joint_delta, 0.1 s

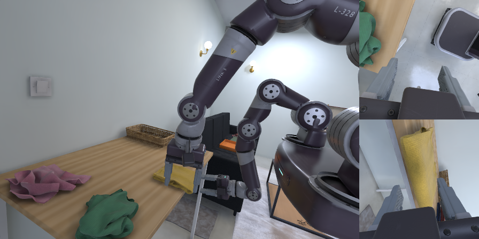R joints -1 67 86 50 1 -100 -90, 396 -188 18, 98 0 -22, 22 0 98, 60. L joints -2 6 50 96 18 26 -91, 392 146 194, 3 -14 -99, -98 -22 0, 70. Torso joints 782. Base. Camera 253 571 463, 37 -91 -19, -91 -40 14

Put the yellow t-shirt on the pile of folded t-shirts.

R502511467483498540498500 B500500500
